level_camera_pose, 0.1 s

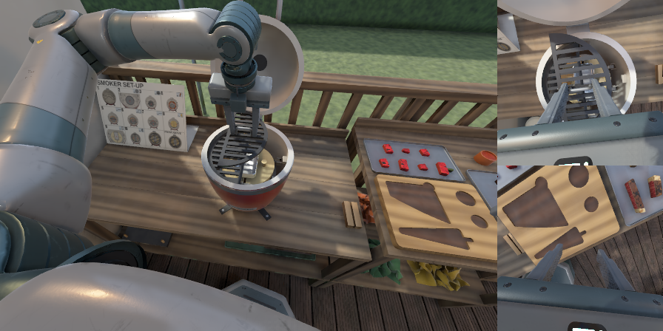R 657 466 188, 0 100 0, 72 0 -70, 73. L -14 377 418, 2 98 20, 99 0 -14, 50. Base. Head 20 52. Camera 723, 0 79 61, 100 0 0
R664617297500600500572500430073 L497594355502598520599500486050 B500500500 E500500

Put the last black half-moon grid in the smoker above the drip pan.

L509599352503598520599500486040 E499500
